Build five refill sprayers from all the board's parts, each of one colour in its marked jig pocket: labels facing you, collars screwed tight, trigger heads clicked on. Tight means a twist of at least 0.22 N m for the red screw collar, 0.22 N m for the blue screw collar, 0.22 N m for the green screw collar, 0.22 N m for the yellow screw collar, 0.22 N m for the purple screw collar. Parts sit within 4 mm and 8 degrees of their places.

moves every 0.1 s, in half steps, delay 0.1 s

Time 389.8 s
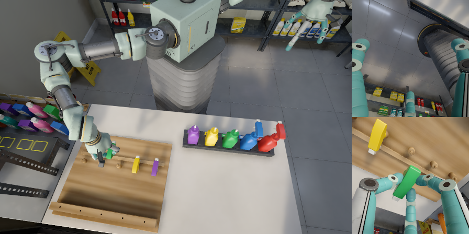C561 R427682309500600499401500513022t500478647i514510645m485510644e390609370 L621620408500600500431500428142t500582647i571459647m429459647e629576476

R660438533500500496500
R662438533e545516413
R662442533500498496500t500521490i494483493m505487495e558530399
R664444533
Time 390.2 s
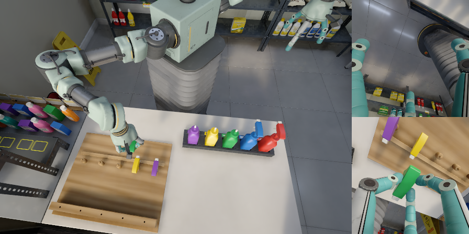C561 R453672314502600499401502513022t500477647i514510644m485509644e395610359 L621619408500600500431500428142t500582647i571459647m429459647e629576476

R664448531500498496500m504486495
R666452531
R666456533
R667458535500500496500
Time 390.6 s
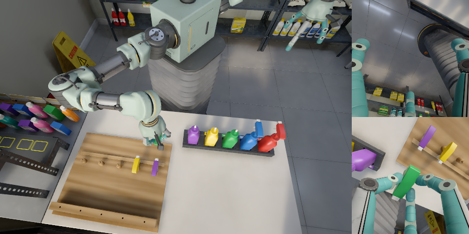C561 R480665318503600499401503512022t500477647i514510644m485509644e409616340 L621619407500600500431500428142t500582647i571459647m429459647e629576476

R667460535e672538387 Le500500496
R670464533500500496500i495484494
R670468533
R669472535500498498500
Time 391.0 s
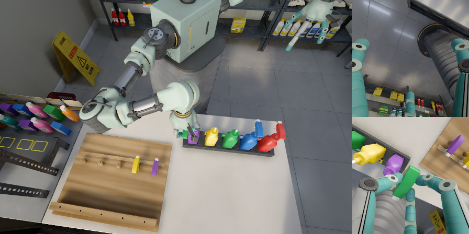C561 R507659323505600499401505513022t500477647i514510645m485509644e435623321 L621619407500600500431500428142t500582647i571459647m429459647e629576476

R669474535500498498500
R669476535498498496500e680480473
R668480533
R654502530
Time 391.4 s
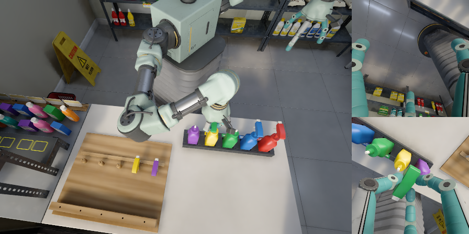C561 R535655328505600499401505512022t500477647i514510645m485509644e465623312 L621620408500600500431500428142t500582647i571459647m429459647e629576476

R634528528
R592552519500500496500
R552562511
R518546504
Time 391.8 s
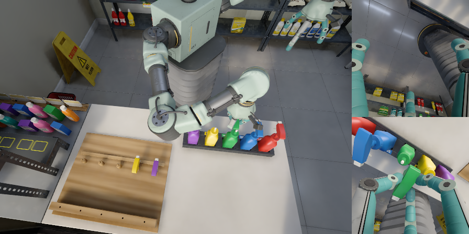C561 R557660331506600499401506511022t500477647i514510645m485509644e488622313 L622620408500600500431500428142t500582647i571459647m429459647e629576476

R502524502t500522489
hold
hold
hold
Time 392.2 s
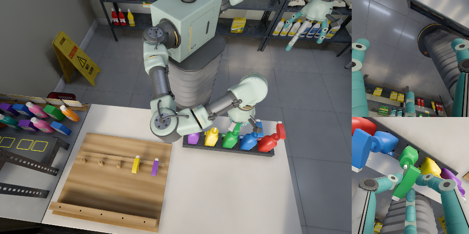C561 R558664332508600499401508512022t500477647i514510645m485509644e489627313 L621619408500600500431500428142t500582647i571459647m429459647e629576476

hold
R508498498498498502500
R514498494498496502500
R518500494498494504500
